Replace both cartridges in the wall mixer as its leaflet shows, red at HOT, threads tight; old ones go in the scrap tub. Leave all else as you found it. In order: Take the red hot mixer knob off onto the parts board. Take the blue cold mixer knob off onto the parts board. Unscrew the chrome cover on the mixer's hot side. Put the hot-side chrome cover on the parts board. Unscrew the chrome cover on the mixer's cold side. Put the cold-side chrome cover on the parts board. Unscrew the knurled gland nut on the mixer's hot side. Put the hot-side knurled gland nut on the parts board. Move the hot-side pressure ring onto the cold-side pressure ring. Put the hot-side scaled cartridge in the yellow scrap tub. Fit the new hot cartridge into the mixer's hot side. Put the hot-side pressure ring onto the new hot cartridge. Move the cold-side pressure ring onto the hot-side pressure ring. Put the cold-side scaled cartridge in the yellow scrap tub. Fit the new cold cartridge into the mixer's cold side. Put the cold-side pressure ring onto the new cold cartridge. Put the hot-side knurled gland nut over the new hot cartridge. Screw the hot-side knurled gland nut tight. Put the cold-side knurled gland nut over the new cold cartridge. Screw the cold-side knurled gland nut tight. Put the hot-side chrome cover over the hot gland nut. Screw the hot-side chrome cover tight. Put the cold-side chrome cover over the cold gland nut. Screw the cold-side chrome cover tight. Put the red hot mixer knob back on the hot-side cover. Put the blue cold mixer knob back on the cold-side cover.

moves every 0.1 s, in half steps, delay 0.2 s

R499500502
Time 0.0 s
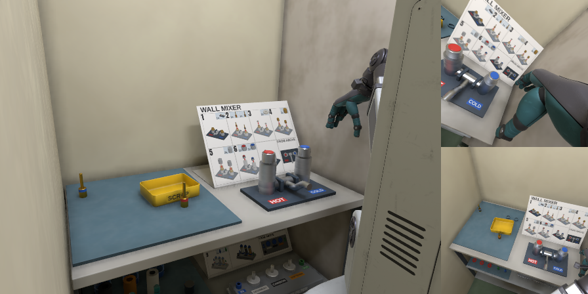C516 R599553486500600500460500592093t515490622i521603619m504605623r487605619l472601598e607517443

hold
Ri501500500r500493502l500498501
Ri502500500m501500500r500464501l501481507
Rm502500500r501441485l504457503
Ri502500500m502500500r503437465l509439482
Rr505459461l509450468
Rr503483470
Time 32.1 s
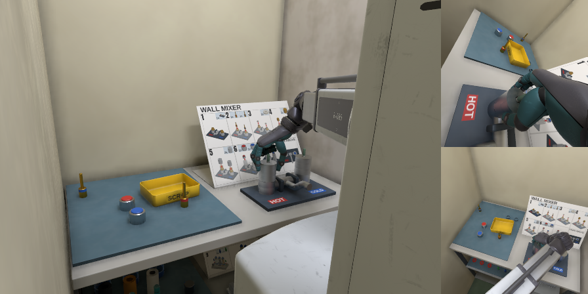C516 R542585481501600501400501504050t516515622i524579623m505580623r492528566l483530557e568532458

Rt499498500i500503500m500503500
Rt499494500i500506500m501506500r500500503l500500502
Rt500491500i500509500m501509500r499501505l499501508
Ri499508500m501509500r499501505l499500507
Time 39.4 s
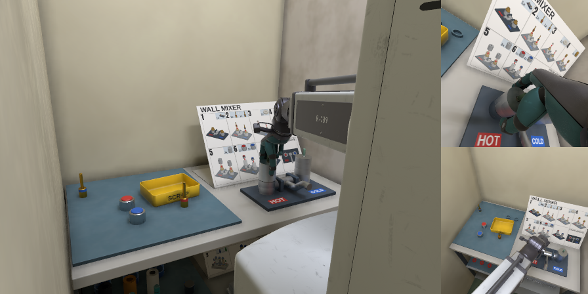C516 R541585481499600499505501600069t515505622i524589623m507589623r492532577l482532568e545531430

R501498506500614496500
R501498506499614497500
R501500506499612497500t500501500i500501500
R500500504498612499500t500505500i500497500m500496499
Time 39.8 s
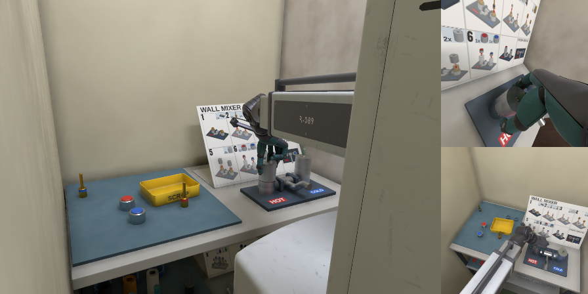C516 R542585482499600500568501573069t515505622i524589623m507589623r492531578l482532570e532532435

R501500503497612498500
R501500503497602498500t500505500i500495500m500495500
R501500503497588498500i500495500m500495500
R502498501497564501500i500494500m500495500
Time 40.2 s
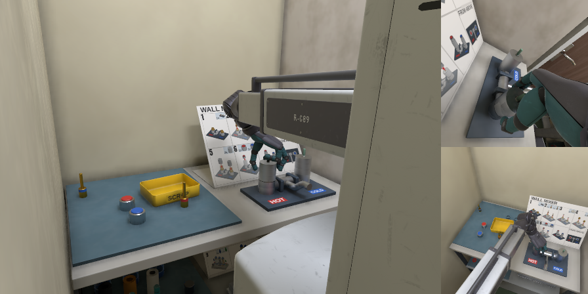C516 R542585482500600501600501491062t515509622i524587623m507586623r492531578l482532570e521532459

R502498501497542501500t500501500i500494500m500495500
R502500501497522501500t500502500i500495500m500495500
Rt500503500i500495500m500495500
R499500502t500504500i500499500m499500500
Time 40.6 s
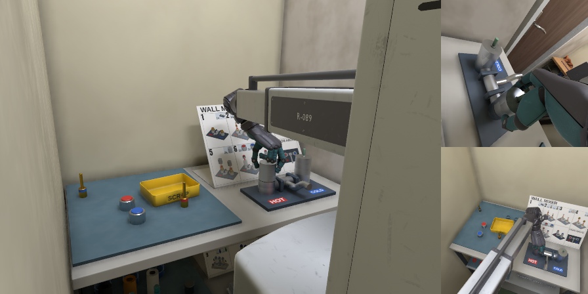C516 R542584482500600501589501454054t515512622i524581623m507581623r492531578l482532570e522532467

Rt500501500i500499500m500499500
Rt500507499i499496500m500496499r500499498l500500499
R499500502500498500500t500512498i499492500m500492499r500499496l501499496
R499500502500494500500t501514497i499491499m500490498
R499500502500486500500i499491499r500499496l502499496
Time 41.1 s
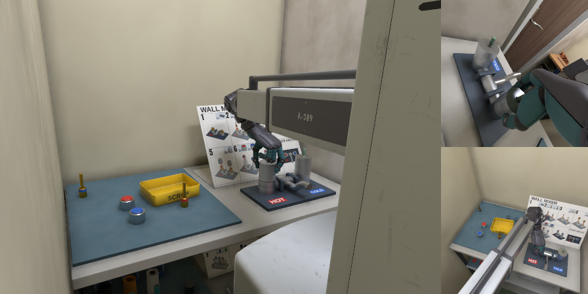C516 R542584482500600500587500451050t515514622i524579623m506579623r492531577l482532569e522532468

R499500502500478500500t501514498i499490499m500490498r500499496l502500496
R499500502500458500500t500514498r500499496l501500496
R499500502500436500500r500499496l501499496
R497500501503414499500r500499496l500499496
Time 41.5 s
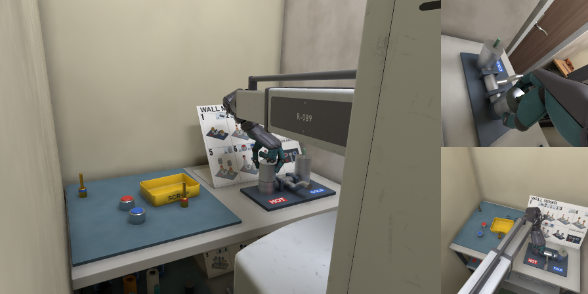C516 R542585482500600500594500467049t516515622i524579623m506579623r492530572l484531563e521532464

R497500501503398499500r500499496l500500496
R496500500500390500500m500491498r500499496
R496500500500386500500r500499496
R496500500503386499500
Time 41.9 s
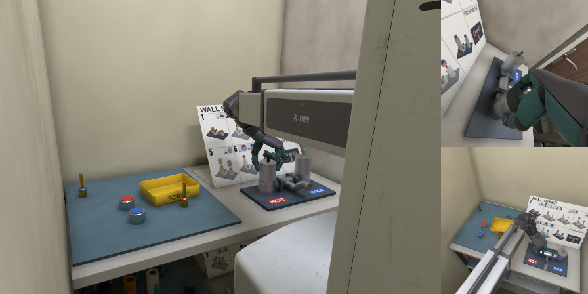C516 R542584482500600499594501535048t515515622i524578623m506579623r492529568l483531558e524532446

R497500498504386500500r500500497l500500499
R498500496502388501500
R499500497502392501500
R499500497502394501500
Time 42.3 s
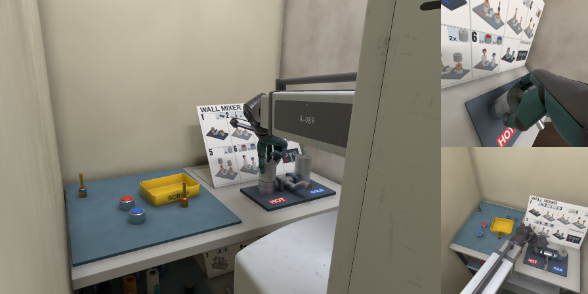C516 R541585482500600499538501592048t514516622i524579623m506579623r492528565l483531557e539531431

R501498498502396501500t502513498m500489498r500501498
R501500498501396503500
R501500498501392503500
R501498498501388503500
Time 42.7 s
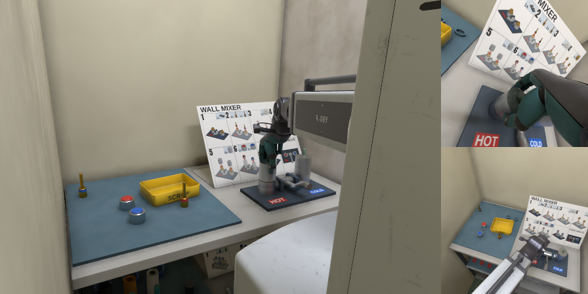C516 R541585482501600499464501593048t514515622i524579623m506579623r492529564l483531557e555531433

R503500499501386503500
R503500499499394502500
R503498499499408502500
R502498501499430502500t501507499i500495500m500495499
